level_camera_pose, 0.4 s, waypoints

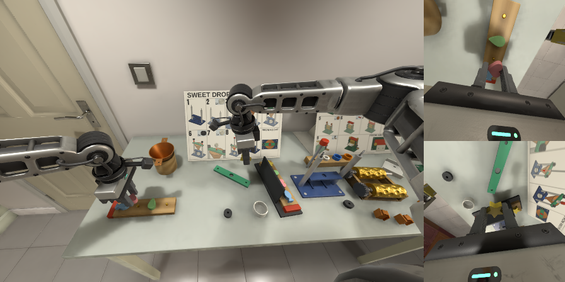R 115 351 332, 22 98 0, 4 -1 100, 33. L -252 419 222, 0 100 -1, 7 -1 -100, 27. Base. Camera 503, 0 65 76, 100 0 0
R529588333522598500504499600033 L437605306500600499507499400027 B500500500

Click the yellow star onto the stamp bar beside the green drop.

R529588333522598500504499600029 L437614306500600500507500400018
